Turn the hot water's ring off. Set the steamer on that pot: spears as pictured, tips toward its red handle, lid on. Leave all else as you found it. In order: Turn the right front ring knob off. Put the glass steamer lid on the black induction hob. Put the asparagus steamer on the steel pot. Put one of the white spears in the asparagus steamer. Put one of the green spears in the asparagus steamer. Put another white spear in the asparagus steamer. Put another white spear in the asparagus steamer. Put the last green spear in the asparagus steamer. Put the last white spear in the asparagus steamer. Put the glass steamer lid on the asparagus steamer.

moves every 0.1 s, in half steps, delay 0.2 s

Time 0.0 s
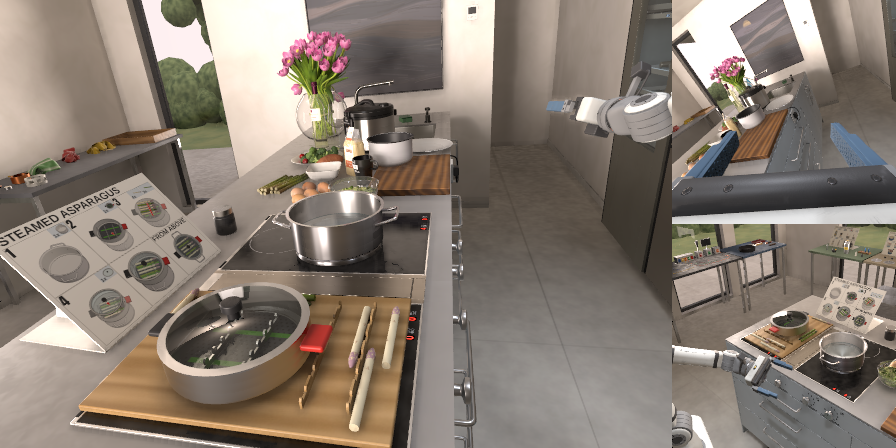C524 R633559500494509599595532503110e702527381

hold
R500496500
R500488500e500488500
R500474500e500472500
R500462500e500458500
R500452500e500456500
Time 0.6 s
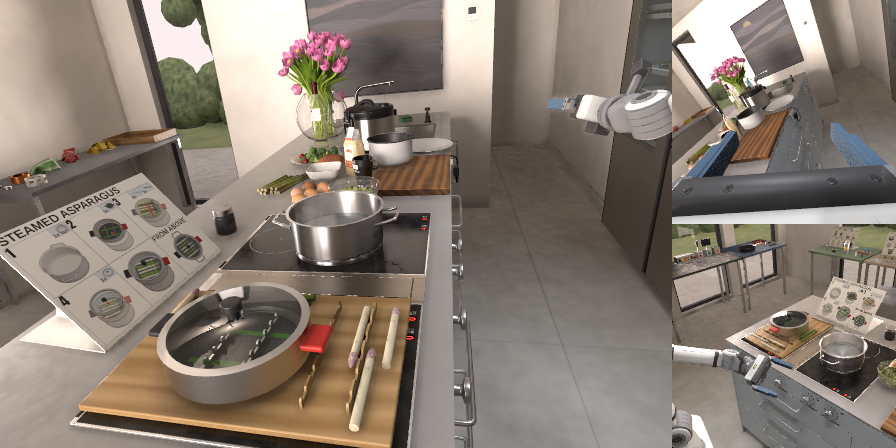C524 R633558500494509599595532503110e702526381

R500444500e503456497
R500446500e501458498
R500454500e500458500
R500458500e500458500
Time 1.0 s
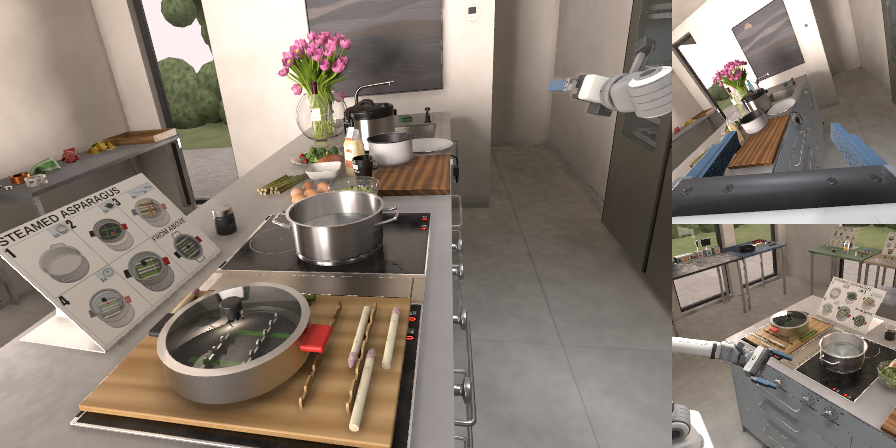C524 R633547500494509599595532503110e702518381

R500460500e500456500
R500458500e500456500
R500456500e500456500
R500456500e500456500
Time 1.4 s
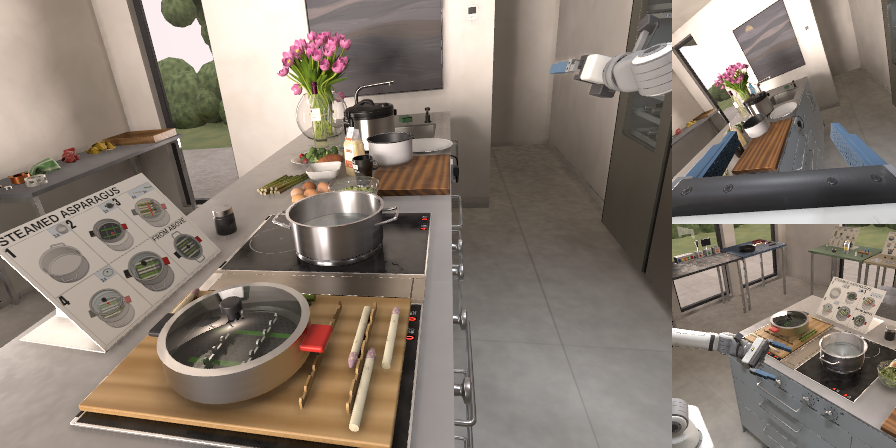C524 R633538500494509599595532503110e702509381

R500454500e500456500
R500458500e500456500
R500456500e500456500
R500456500e500456500
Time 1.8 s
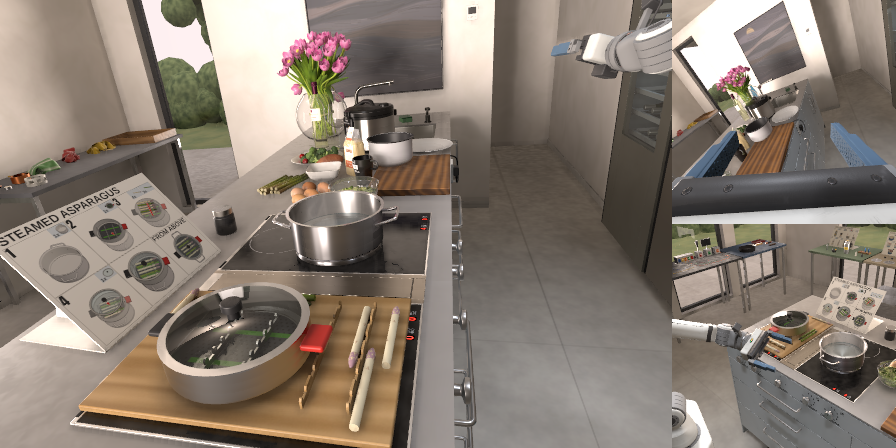C524 R633530500494509599595532503110e702500381

R500456500e500456500
R500464500e499456502
R500474500e497460503
Re497476503
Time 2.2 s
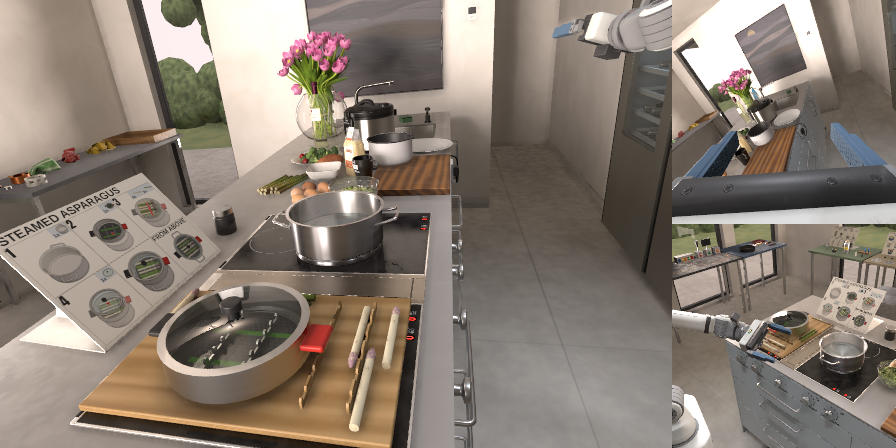C524 R633520500494509599595532503110e702491381

hold
hold
hold
hold
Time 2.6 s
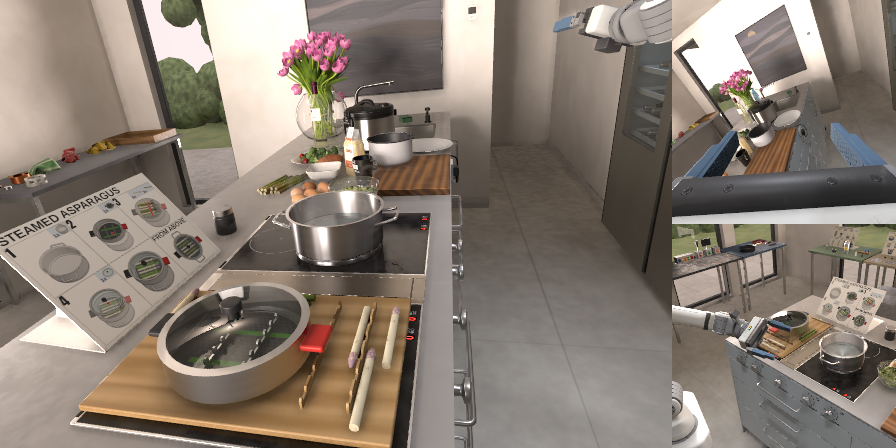C524 R633518500494509599595532503110e702485381

R496508501495500505500
R490522501490500511494
R484542500483500521500
R477562500477500529489
R471580499468502537500
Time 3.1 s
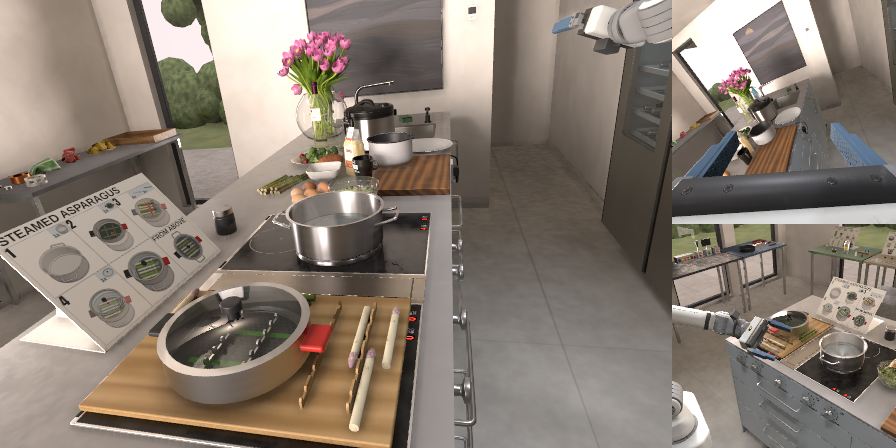C524 R632519500494511599594534502110e701485382

R465592499464502543495
R461596500462502545500
R462598497460504546497
R462596496460504544500
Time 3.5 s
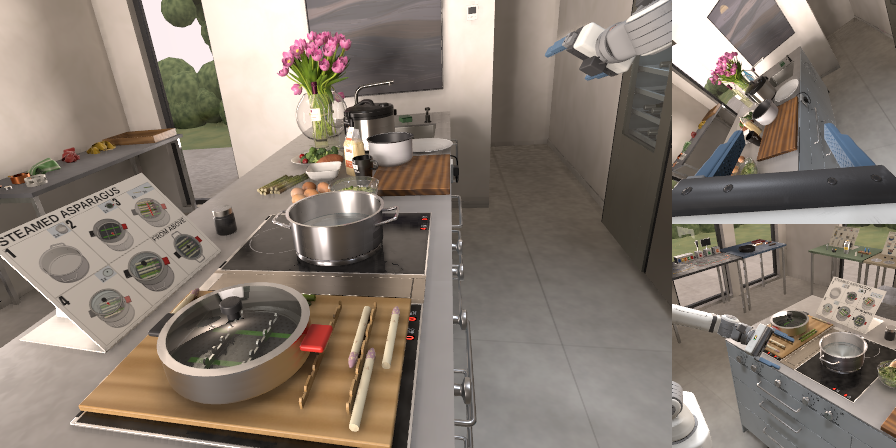C524 R626535500489530595581557491094e696484386

R462594496460506544496
R462594496457506542500
R462594496457508542497
R461592494455508541500
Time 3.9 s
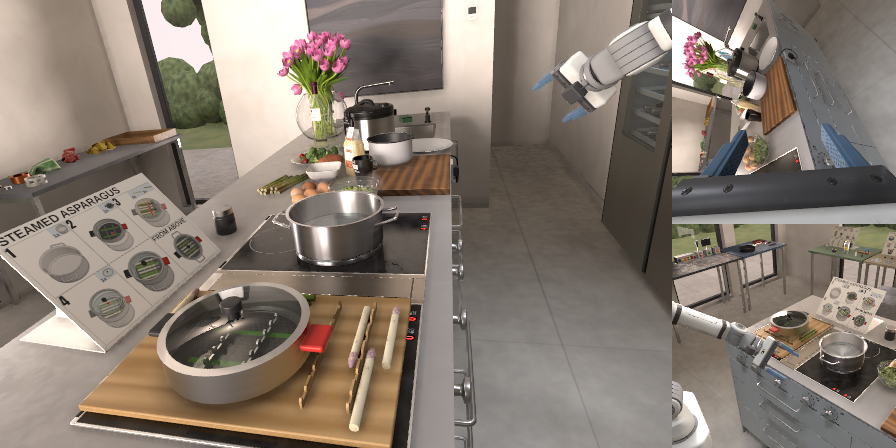C524 R618555499479550584559575470087e689483393

R461592494454508539497
R461590494454510537500
R463584493455510534497
R472560497467506525500
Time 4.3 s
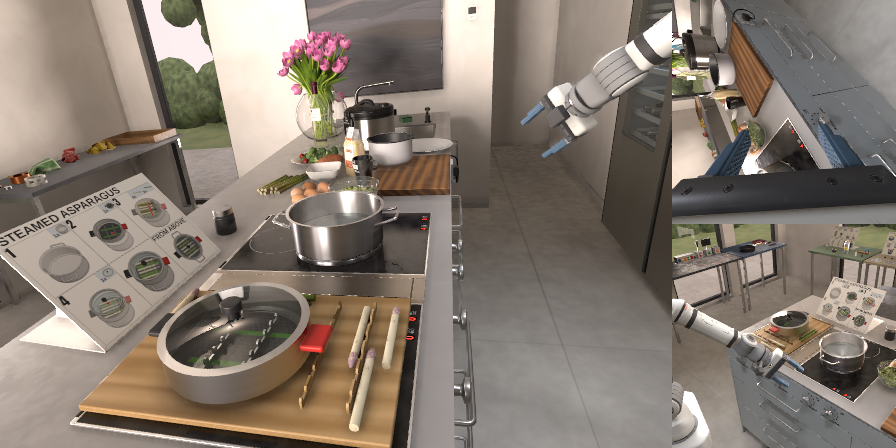C524 R610574498466565568533576444081e680483402

R482538496479504516500
R490526494486502510500
R490524494486502508500
R491522498486502508500
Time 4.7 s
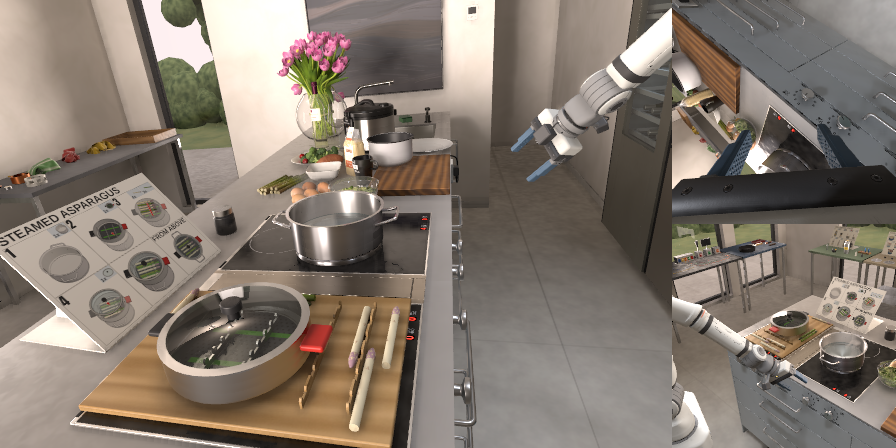C524 R604587498457572554517565426078e673484411

R489522499486504508500
R489524499484504508497
R482542494473506515500
R471564491460508523500
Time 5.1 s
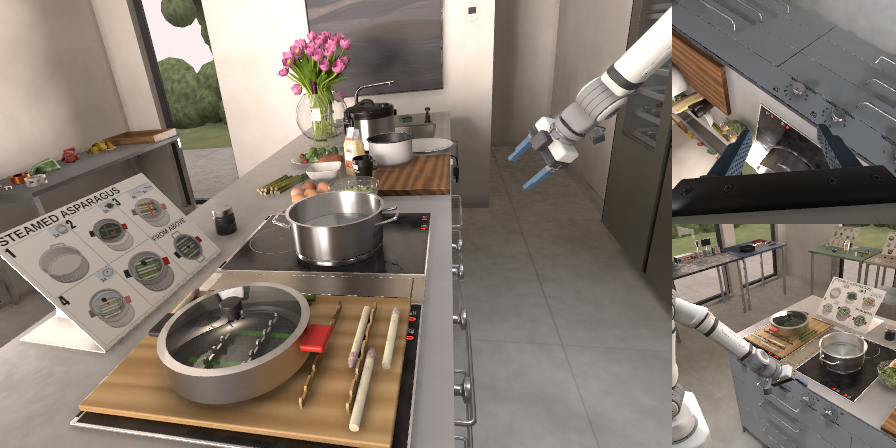C524 R602592497452575547511557419078e670485416

R464576489451512527500
R463578487447514528497
R463576487447514526500
R464574489448512524500
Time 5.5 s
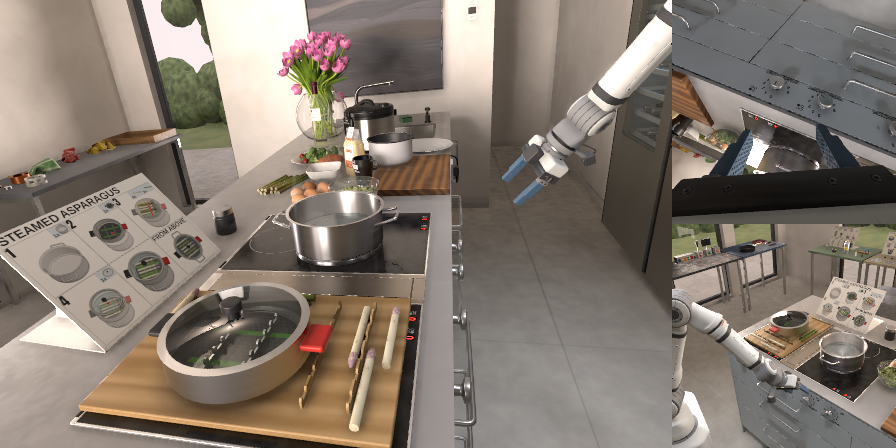C524 R596604495444577530499536407075e663489427

R464574489448512524500
R464572491446514524500
R464570491446514524500
R463568491446514524500
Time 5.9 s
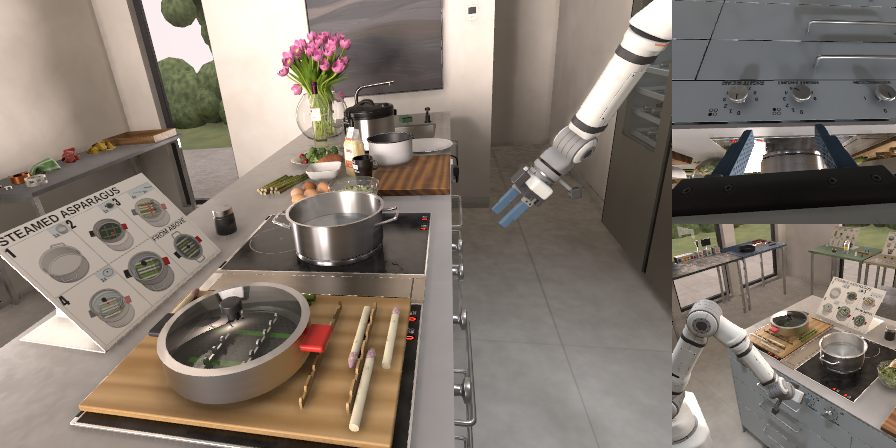C524 R589618493433574510488502401072e654499445

R463568491446514524500
R464566491446512524497
R467560492450510521497
R472554495456510520500
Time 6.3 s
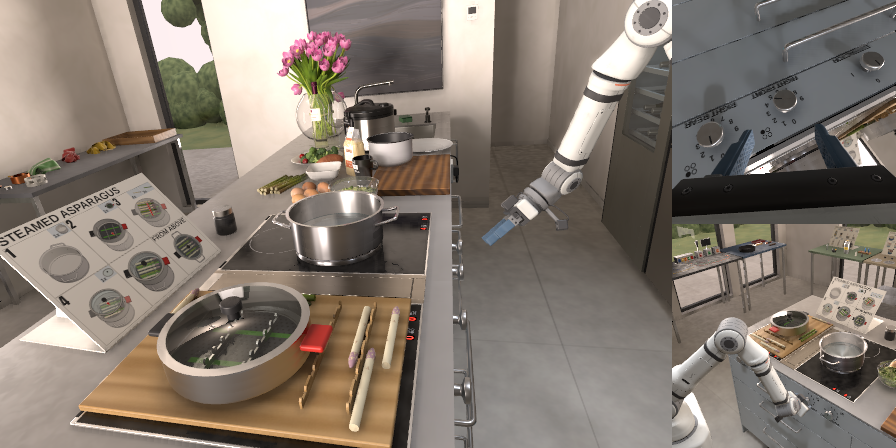C524 R581634491420559489481457412072e646516462

R478540495467508515500
R487528497478506510500
R493512498489502505500
hold
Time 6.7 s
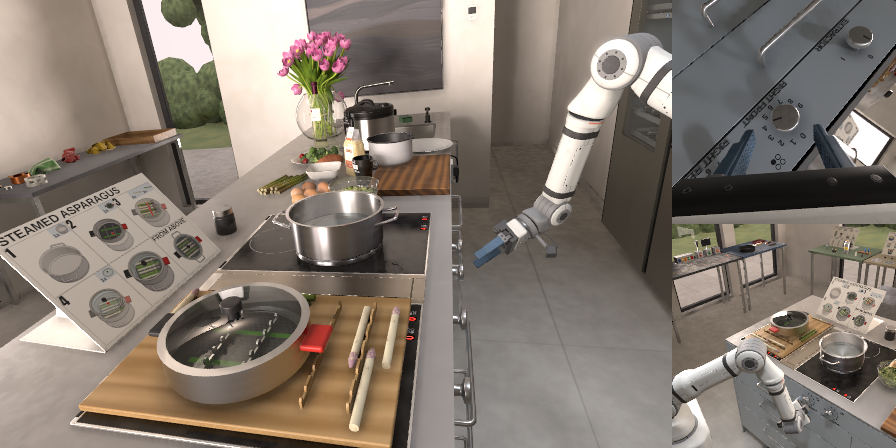C524 R575645490412543479483431429069e641534474

hold
R489504497500500500497
R473508493500500500495
R458514488500500500495
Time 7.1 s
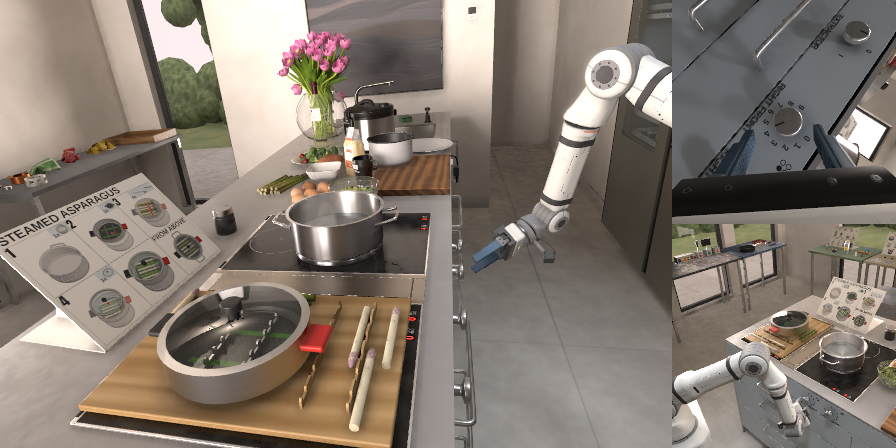C524 R574647490411539477484426435069e640537476

R451516486500500500496
R455516487
R466510490
R482504494
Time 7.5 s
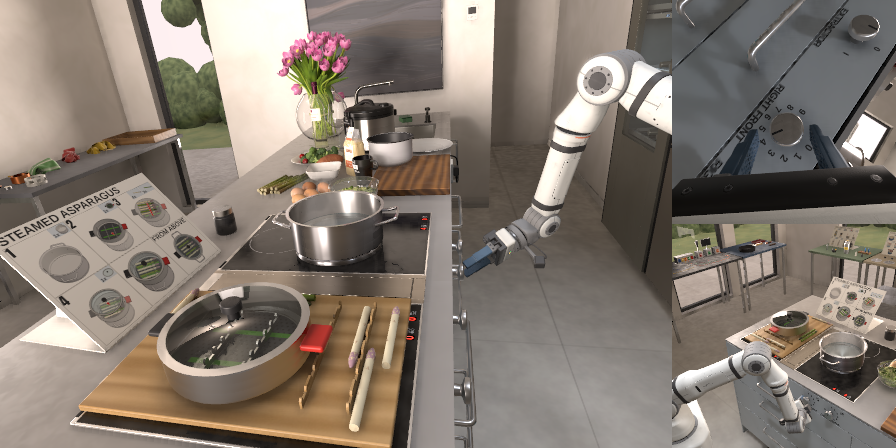C524 R566650488411538477485426435060e635540474

hold
R500500500
R500500500500500500495
hold
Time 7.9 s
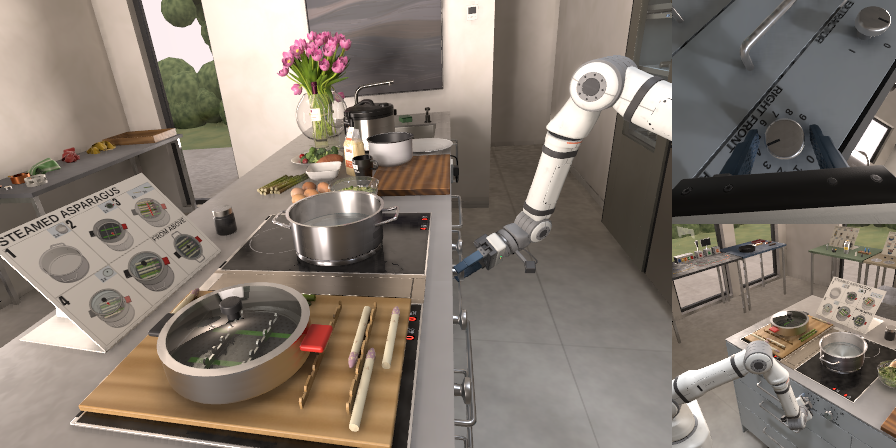C524 R561651487411538477484426435060e631542473

R500500500500500500495
R501500498500500500495
hold
R500498500500500500495
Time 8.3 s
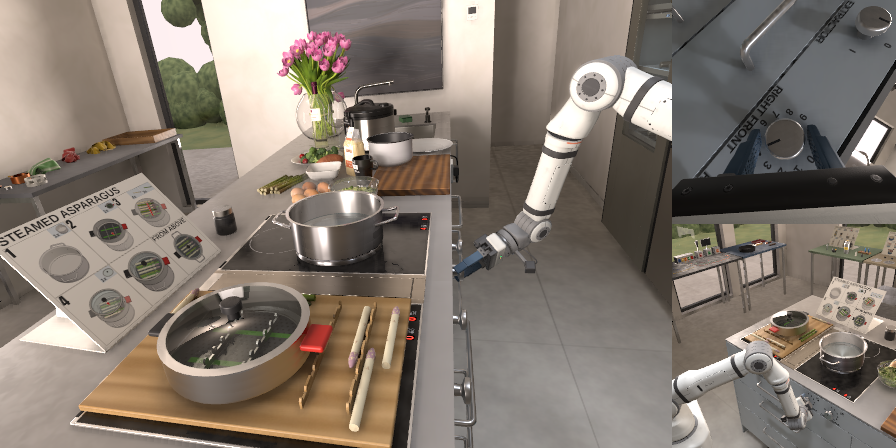C524 R561651487411539477484426435050e631542473

hold
R501500502500500500495
hold
hold
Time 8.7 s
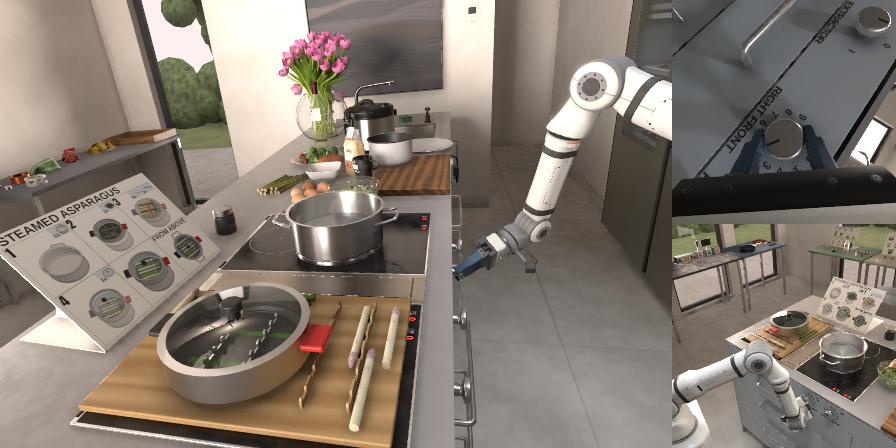C524 R561651487411539477484426435045e631542473

hold
R501502502500502500495
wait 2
R501502502510500497500
R501502502523500494500
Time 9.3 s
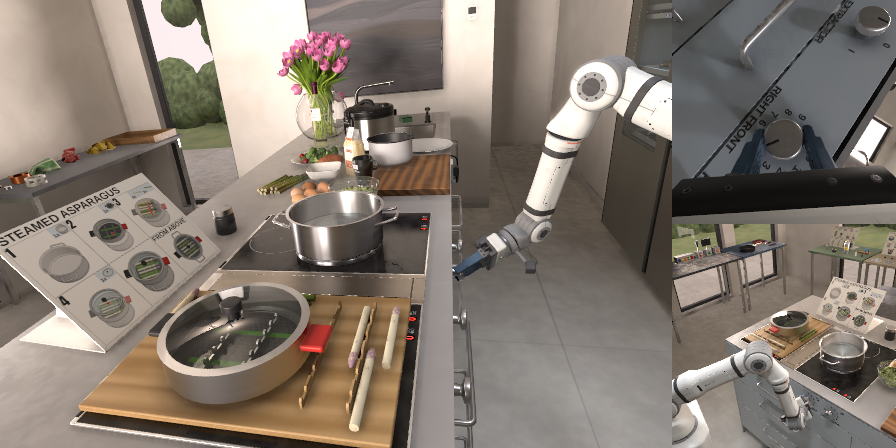C524 R561651487410538478485426435044e631542473

R503504503543500489500
R503504503559500487500
R503504505572500483500
R503504505577500480500
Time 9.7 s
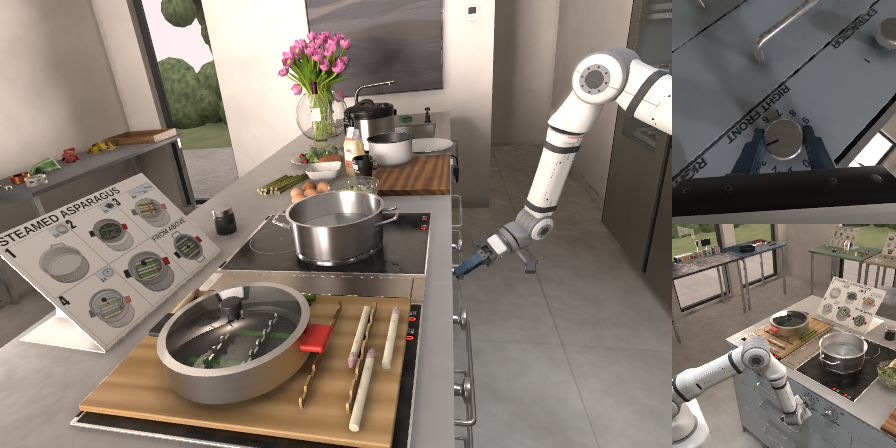C524 R561651487412546487481442421044e631538470

R503504505579500479500
R503502505580500481500
R503502505580500481500
R503502505581500479500
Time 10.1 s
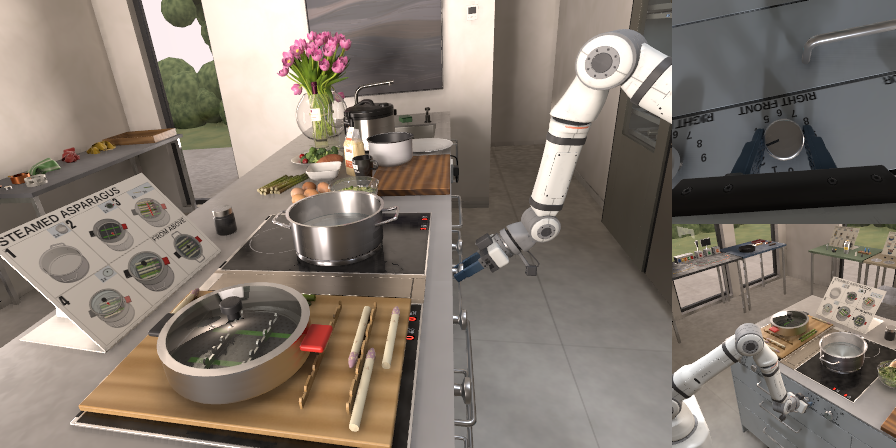C524 R562652488419557517477495403044e626530460

R503502505581500479500
R502500506580500481500
R502500506580500481500
R502498506580500481500
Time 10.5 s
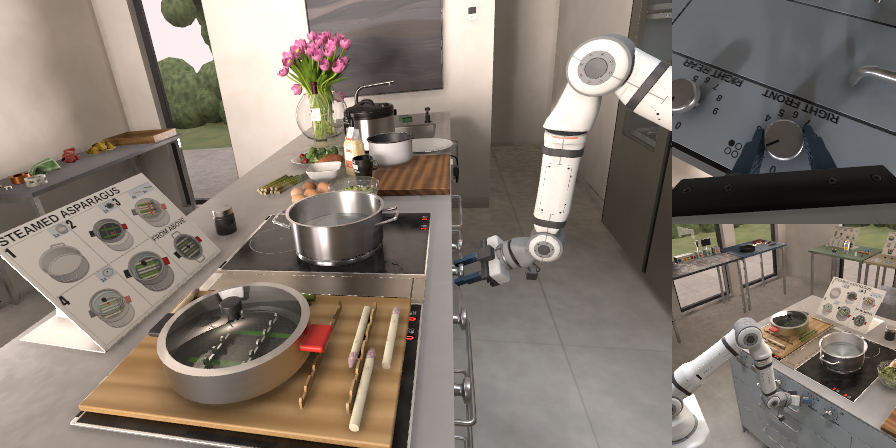C524 R562651489427549549480553417044e617530451

R501498504576500482500
R501498504568500484500
R501500502551500489500
R501500502533500493518
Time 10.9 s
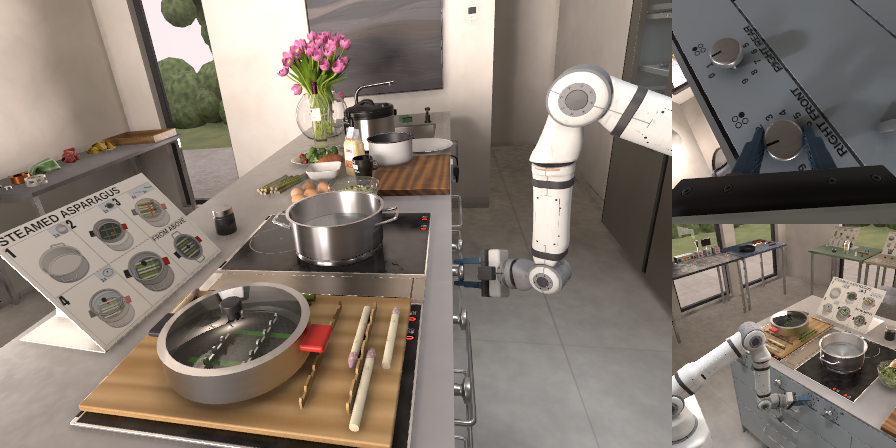C524 R562651489433525570490590458044e606542446

R501502502516500498500
R500502500
hold
hold
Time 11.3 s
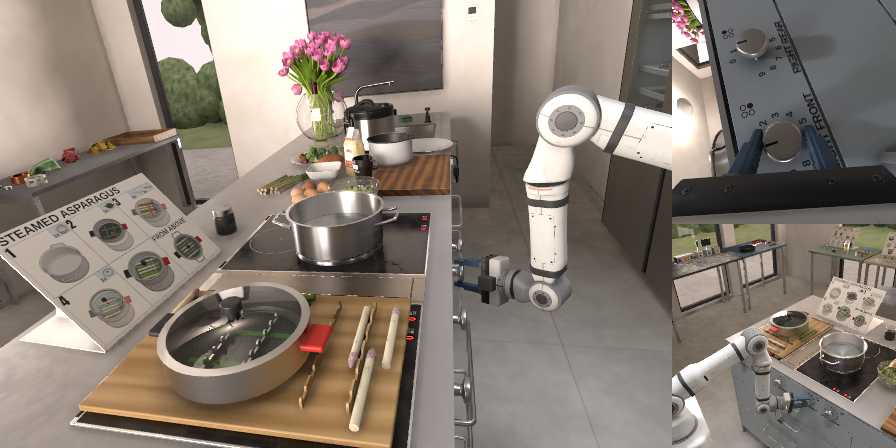C524 R562651490434514574495597478049e602550445

hold
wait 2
R508496492
R518496481502498499500
R527492468501498498500
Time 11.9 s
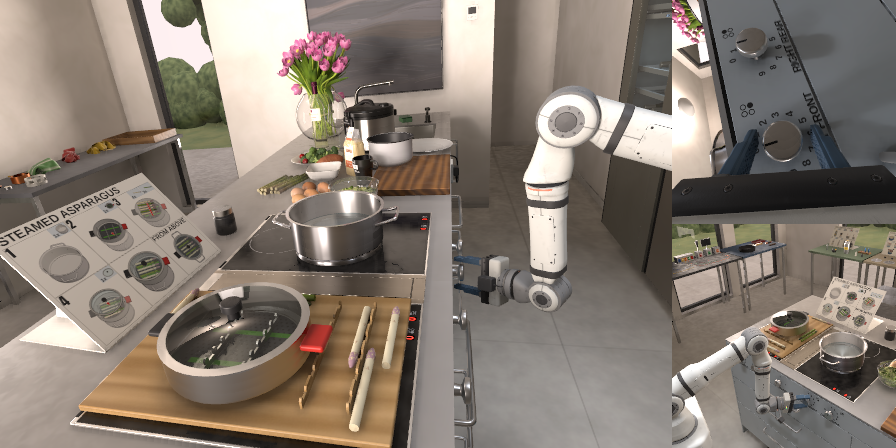C524 R562651490434513574494597478062e601550445

R529490459500494494500
R516478452498482486500
R503466448500468477500
R493456440501456473500
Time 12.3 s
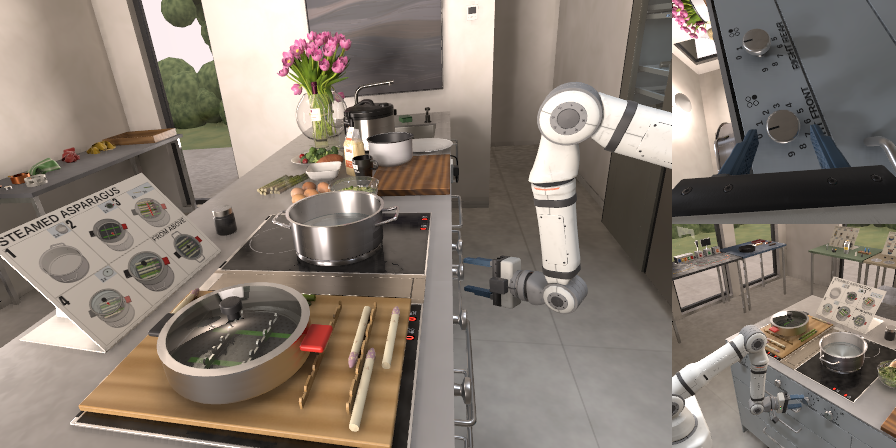C524 R567649482432515571498598478062e601549443

R485450434505450470500
R477446429505448470500
R473444428505446470500
R469446429504446468500
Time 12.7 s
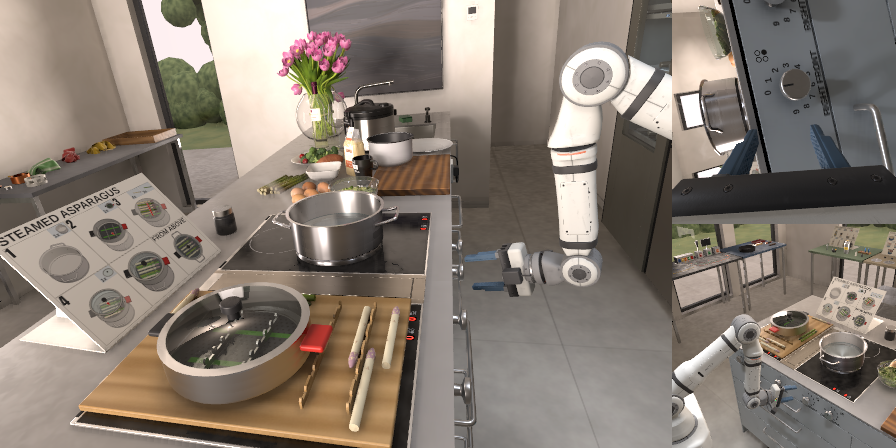C524 R565640470418529549524596483062e609533442

R468448432506448467500
R468448432508450467500
R470446431512450466500
R467444430519450468500
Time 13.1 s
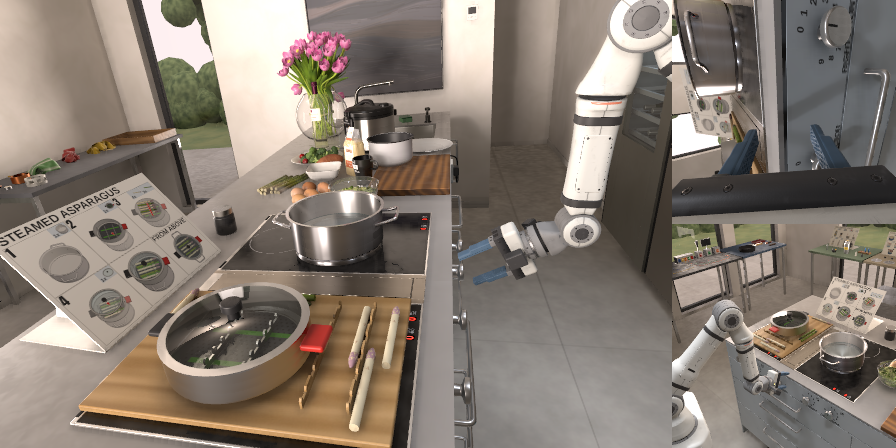C524 R560631457413545522545589497062e623513435

R465442429523452471500
R460442428528456472500
R459442430534462472500
R459444436542472472500
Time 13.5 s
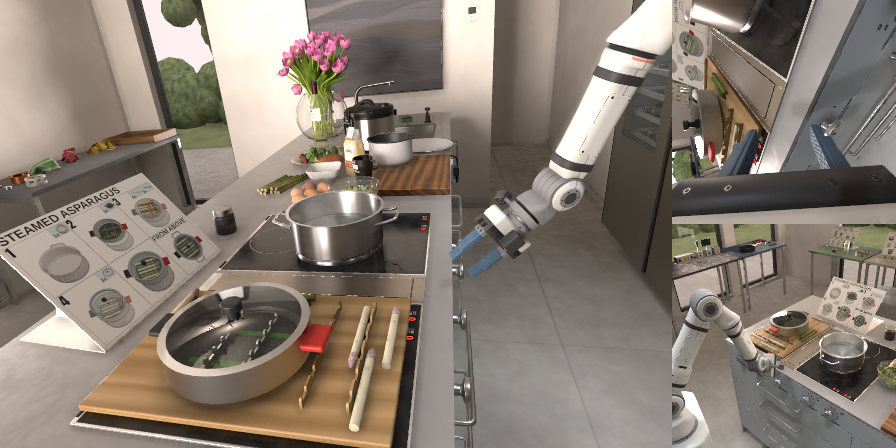C524 R552618441423564499561573530062e634499423

R458448443547482475500
R459450447548490479500
R463450446548496479500
R465448445551498482500
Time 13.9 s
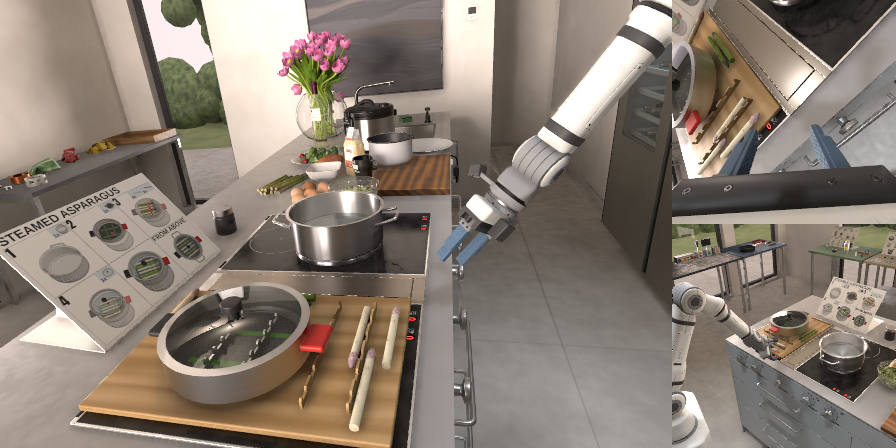C524 R543607428437577508565547560062e640493409

R464444443553496488497
R467446451550492495497
R469452459543490499500
R476466471532490502500
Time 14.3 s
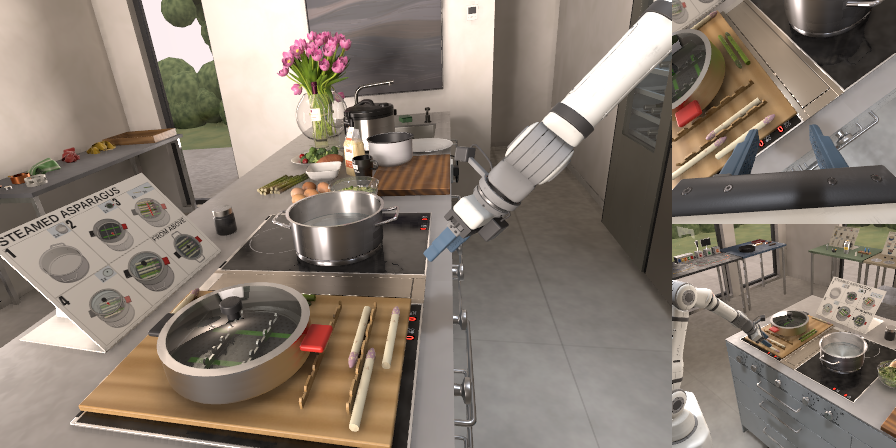C524 R536597418445577532567519572059e640493398

R482478480519492503500
R492490492
hold
R500500500501500502500
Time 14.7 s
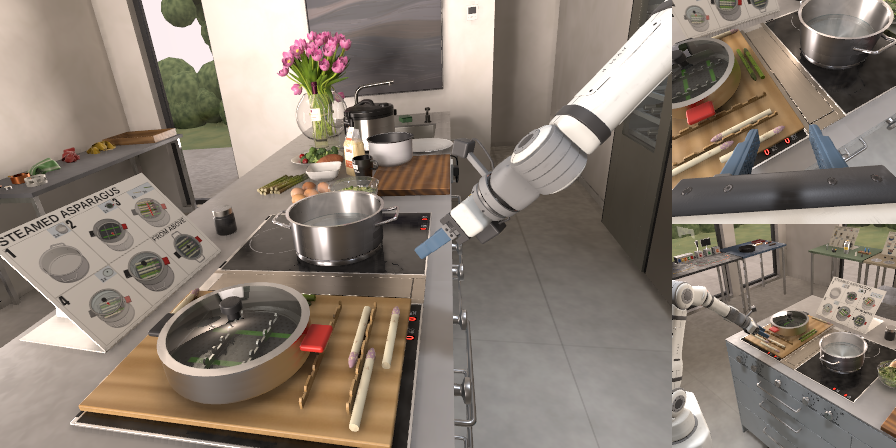C524 R531589411442567546562500579059e638494392

hold
R500500500500500500500
hold
hold
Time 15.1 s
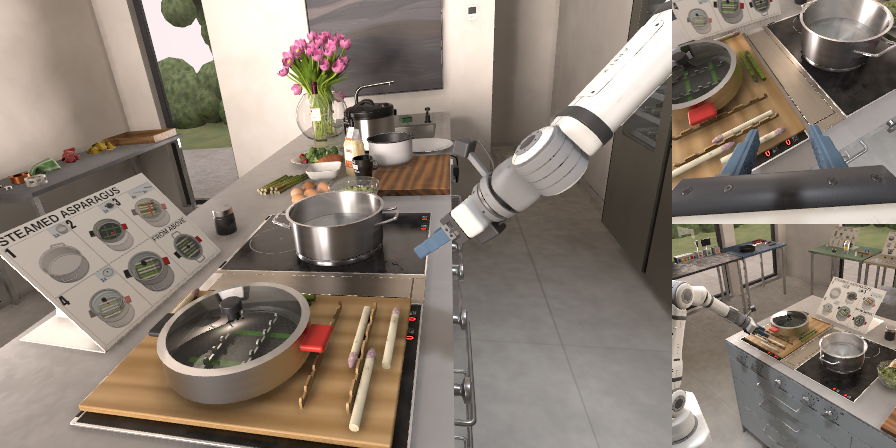C524 R530589411441567546562500579059e638494392

hold
B503500501
B509500504
B516500508
B522500513
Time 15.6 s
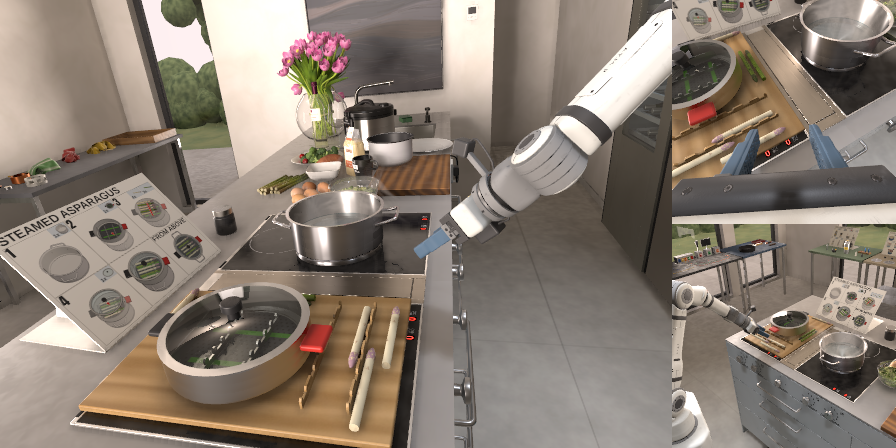C524 R530589411442567546562500579059e638494392

R500502500 B528501519
B534501523
B539501525
R498502501 B544502527
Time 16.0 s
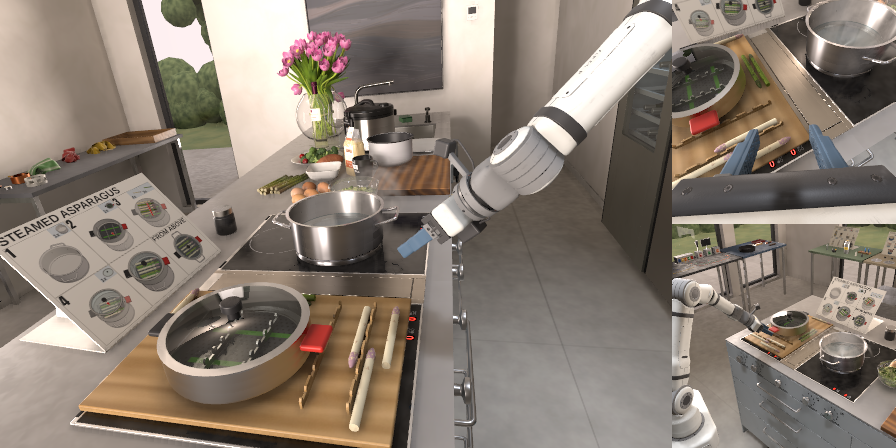C524 R523589412441567545561500580059e630494395

B548502531
B551503532
B553503532
R499498498 B555504532
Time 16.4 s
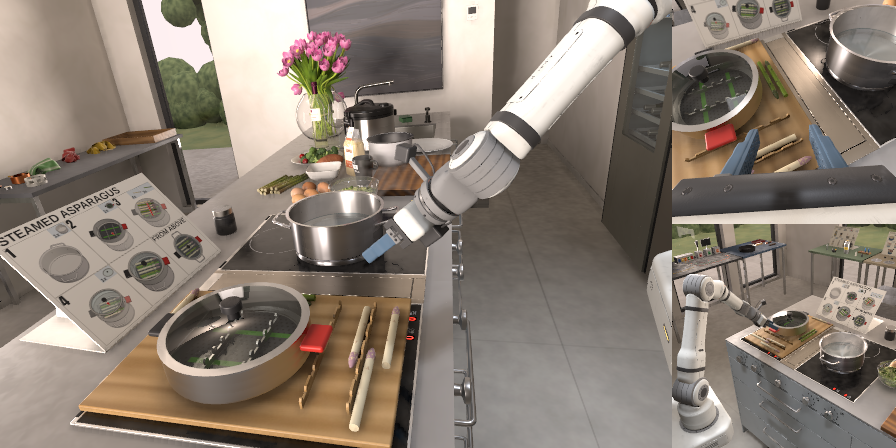C524 R506589411438567542556500583059e615494400

B554504530
R500500500 B554505529
B553505525
B551506521
